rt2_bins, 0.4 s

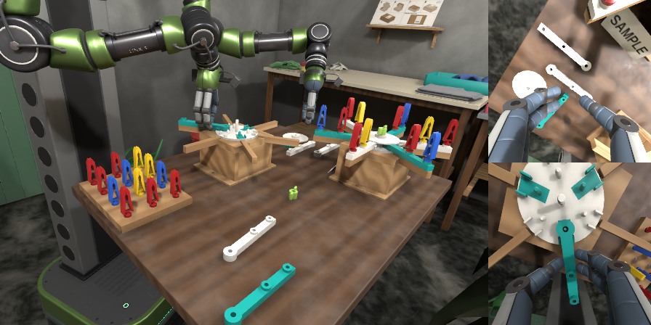R 337 65 107, 1 -6 -100, 20 -98 6, 15, tips 0 -17 145, 12 16 147, -12 16 147. L 541 320 94, 0 0 -100, 29 -96 0, 27, tips 0 23 146, 12 -22 147, -12 -22 147. Base. Camera 770 -590 354, -40 82 -42, 89 46 5

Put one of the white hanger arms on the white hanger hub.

0 129 126 146 128 128 130 200 128 125 128 128 132 128 128 132 128 128 128 128 128 128 128 199 128 128 128 128 128 128 128 128 128 128 128 128
